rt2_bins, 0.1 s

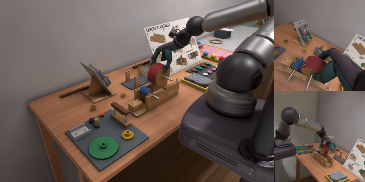R 417 -146 161, 3 24 -97, 99 -13 0, 47, tips 15 15 125, 23 77 125, 6 77 125, -10 42 56, -22 41 51. Base. Camera -58 584 556, 55 -66 -52, -77 -64 0

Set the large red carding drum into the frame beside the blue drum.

0 129 128 123 128 128 128 170 128 128 128 128 128 128 128 128 128 128 128 128 128 128 128 128 128 128
